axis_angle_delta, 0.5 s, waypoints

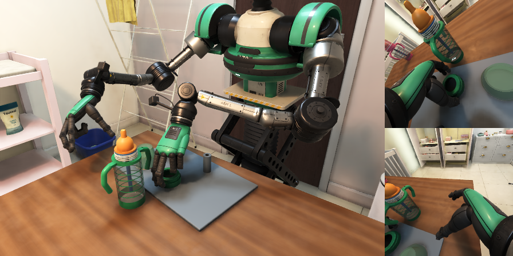R 663 -110 113, 0 64 -77, 100 1 1, 96, tips 15 -12 123, 23 106 124, 6 106 125, -10 40 67, -21 39 59. L 544 76 35, 0 -1 -100, -92 -39 0, 76, tips 15 -2 124, 24 -93 125, 6 -93 125, -10 -40 66, -21 -39 59. Base. Camera 920 577 461, -62 -66 -42, -73 69 -1

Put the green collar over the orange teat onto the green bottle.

right position: 0.0 0.0 0.0; thumb: 0.0 0.0 0.0; index: 0.0 0.0 0.0; middle: 0.0 0.0 0.0; ring: 0.0 0.0 0.0; little: 0.0 0.0 0.0
left position: -0.1 -0.1 -0.7; gripper: 6.8; thumb: 0.0 -0.7 0.0; index: 0.0 0.6 0.0; middle: 0.0 0.6 0.0; ring: 0.0 0.0 0.0; little: -0.1 0.0 -0.1
base: 0.0 0.0 0.0
